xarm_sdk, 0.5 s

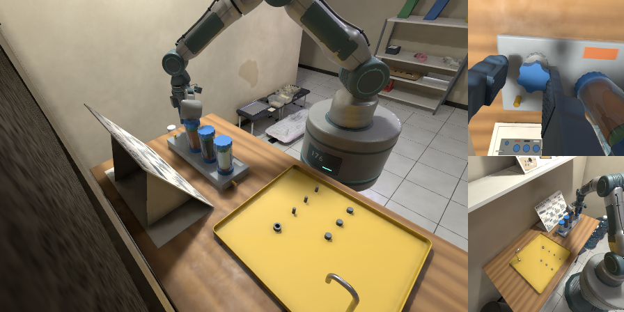R 518 -396 89, 0 4 -100, 17 98 4, 43. Base. Camera 857 328 569, -47 -61 -64, -77 63 -4
arm.set_servo_cartesian([518.3, -395.9, 89.5, 178.0, -0.2, 170.2])
arm.set_gripper_position(409)
base.move(0.0, 0.0, 0.0)

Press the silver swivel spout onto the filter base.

arm.set_servo_cartesian([518.4, -392.7, 97.1, 176.9, -0.2, 170.1])
